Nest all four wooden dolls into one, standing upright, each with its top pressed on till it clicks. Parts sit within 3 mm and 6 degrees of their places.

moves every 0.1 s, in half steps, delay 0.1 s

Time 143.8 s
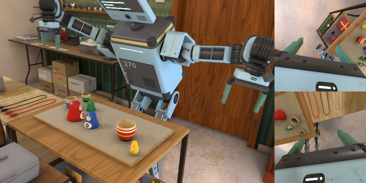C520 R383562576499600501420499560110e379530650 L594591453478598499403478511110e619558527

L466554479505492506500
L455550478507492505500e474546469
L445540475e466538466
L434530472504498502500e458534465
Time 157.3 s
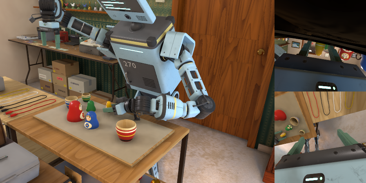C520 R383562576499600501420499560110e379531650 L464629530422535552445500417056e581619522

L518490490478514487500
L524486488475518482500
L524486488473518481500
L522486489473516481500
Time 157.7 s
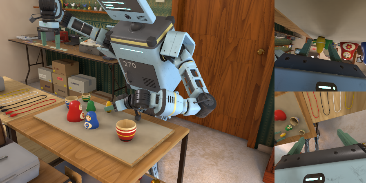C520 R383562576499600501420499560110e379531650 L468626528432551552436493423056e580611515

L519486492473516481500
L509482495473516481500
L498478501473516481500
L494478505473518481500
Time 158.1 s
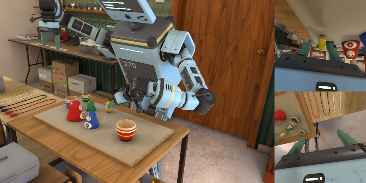C520 R383562576499600501420499560110e379531650 L471623526446570548426489433056e573604509

L494478505473518481500
L494478502473516481500
L494476502473516481500
L493476504473516481500
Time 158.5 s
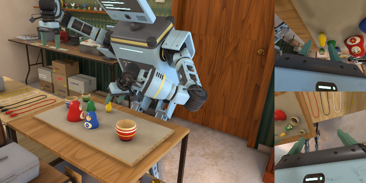C520 R383562576499600501420499560110e379531650 L470618527463585538417488446056e561598504

L491476505473516481496
L491478505475516482500
L491478505475518482497e440456490
L490480506473518481500e441444489
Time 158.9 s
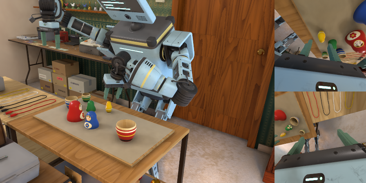C520 R383562576499600501420499560110e379530650 L468613528480595524409491459049e547589501

L487484506473516481497e440438493
L488502505473516481500e451446497
L494518502476516484500e463454500
L498530501485510489500e480466498
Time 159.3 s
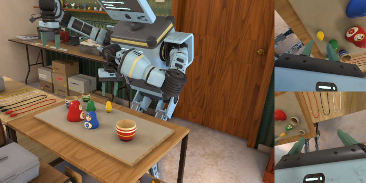C520 R382562576499600501420499560110e379530650 L466611529496600505404498472046e536578500

L499530498492504494500e495478497
L500518497e503490497
Le504498499
hold
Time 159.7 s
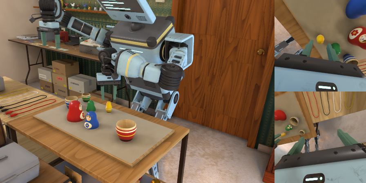C520 R383562576499600501420499560110e379530650 L466616529500600499403500475046e536575500

hold
L498516501500500500494
L500530500
L500532500
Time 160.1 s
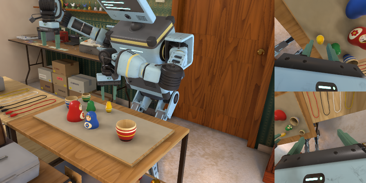C520 R383562576499600501420499560110e379530650 L465619529500600500403500475040e536577500

L500522500
L501512502
L500504500
hold
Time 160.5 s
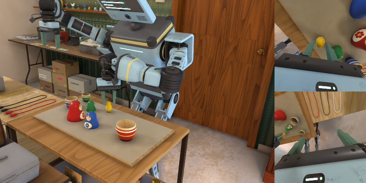C520 R383562576499600501420499560110e379530650 L466623529500600500403500475040e536578500

L500500500500500500469
hold
hold
hold
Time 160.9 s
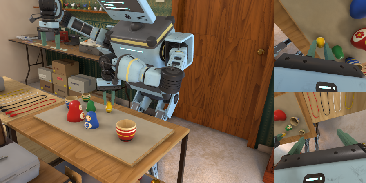C520 R383562576499600501420499560110e379530650 L466623529500600500403500475022e536578500

hold
hold
L489484509500502500500
L477468519500506500500
L468462530500516500500
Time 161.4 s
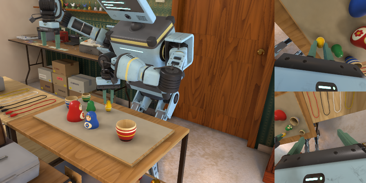C520 R383562576499600501420499560110e379530650 L463619531500600500403500477022e533577501

L463468536500528500500
L460474539500534500500e448468515
L460478539500536500500e452452514
L458478538501536502500e454460517
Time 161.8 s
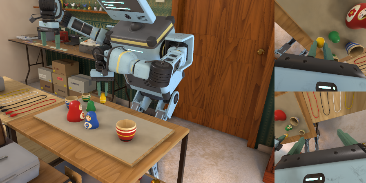C520 R383562576499600501420499560110e379530650 L455613539500600499400500501022e522570504

L458478538501534502500
L460480539500534500500
L458484540500536500500
L455484540500536500500
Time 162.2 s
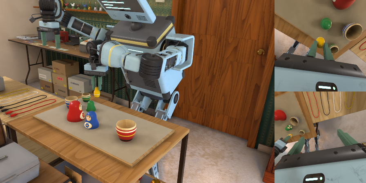C520 R383562576499600501420499560110e379530650 L446609548500600500404500527022e512566509

L455486540500536500500
L457488539500534500500
L458490540500534503500
L460494539500528503500
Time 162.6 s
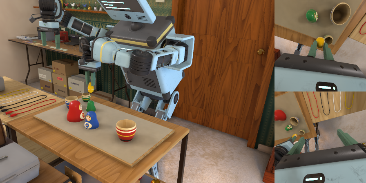C520 R383562576499600501420499560110e379530650 L436606557500600500414500551022e501564517

L463502534500522500500
L474514522
L488522510500504500500
L498516504
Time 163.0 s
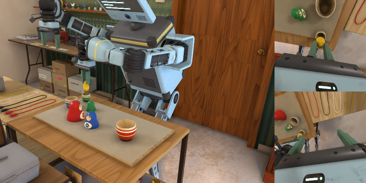C520 R382562576499600501420499560110e379530650 L431609562500600500420500560022e496565522

hold
L500500500
hold
L500504500
L500518497e505504496
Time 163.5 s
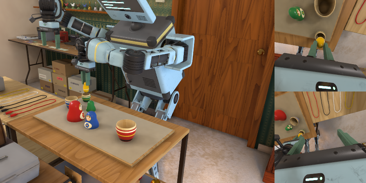C520 R383562576499600501420499560110e379530650 L431609562500600500420500560022e496566522

L502536496e506514495
L500542497e503520497
L500542500e500520500
L500534500
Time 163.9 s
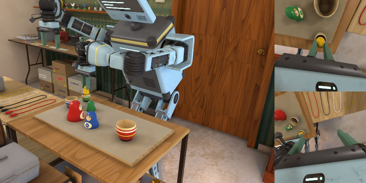C520 R383562576499600501420499560110e379531650 L431617561500600500420500560022e497569521

L500524500
L500514500
L500508500500500500516
hold
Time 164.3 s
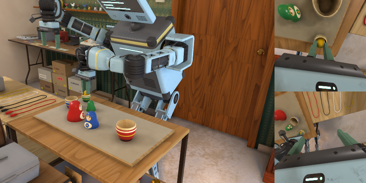C520 R383562576499600501420499560110e379530650 L431621561500600500420500560022e497571521

hold
hold
hold
hold
L500480500
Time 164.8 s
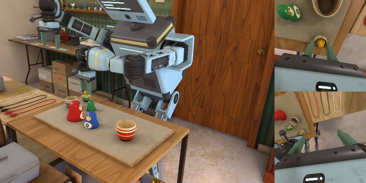C520 R383562576499600501420499560110e379531650 L431622561500600500420500560038e497571521

L500460497
L507458484
L514468464500500500512
L525476440
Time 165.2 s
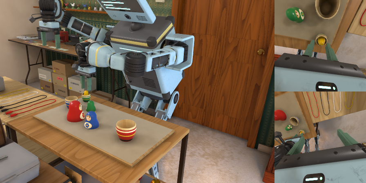C520 R383562576499600501420499560110e379531650 L432614558500600500420500560039e499568519

L531484422500500500519
L533492415
L534500419e556496461
L529510432
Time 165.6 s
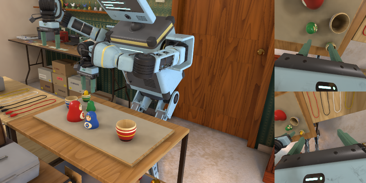C520 R383562576499600501420499560110e379530650 L439612540500600500420500560058e510567510

L522516448
L513524468
L504526486
L500518497
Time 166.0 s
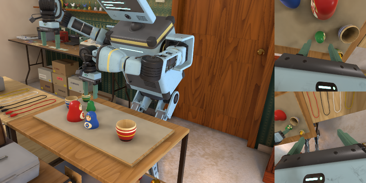C520 R383562576499600501420499560110e379530650 L442616533500600500420500560058e515569507

hold
hold
L500522500500500500494
L500542500
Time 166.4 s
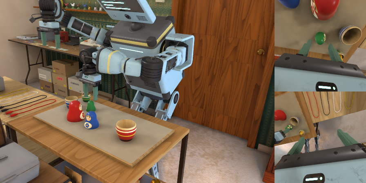C520 R383562576499600501420499560110e379530650 L442619533500600500420500560052e515570507

L500546500
L500534500
L500518500
hold
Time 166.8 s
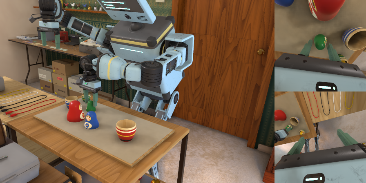C520 R383562576499600501420499560110e379530650 L442626533500600500420500560052e516575508

hold
L500500500500500500469
hold
hold
hold
